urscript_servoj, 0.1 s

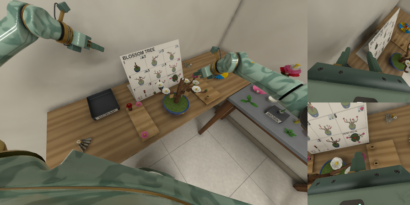R joints 84 28 -82 66 -108 50 -25, 697 -107 182, 47 48 -74, 72 -70 0, 0. L joints 62 77 -39 107 -123 70 -6, 569 404 337, 71 -19 -67, -26 -97 0, 50. Torso joints 298. Base. Head 14 54. Camera 152 18 583, 56 14 -81, 24 -97 0
servoj([1.4653, 0.4862, -1.4374, 1.1570, -1.8857, 0.8782, -0.4293]) # right
rq_move(255) # right
servoj([1.0745, 1.3418, -0.6832, 1.8759, -2.1396, 1.2173, -0.1076]) # left
rq_move(139) # left
set_torso([0.298])
set_base([0.000, 0.000, 0.0000])
set_head([0.2470, 0.9502])

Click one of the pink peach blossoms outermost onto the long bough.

servoj([1.5080, 0.5191, -1.4433, 1.2091, -1.8936, 0.9289, -0.3993]) # right
rq_move(220) # right
servoj([1.0300, 1.3529, -0.6954, 1.9517, -2.1542, 1.1865, -0.0629]) # left
set_base([0.000, 0.000, 0.0003])
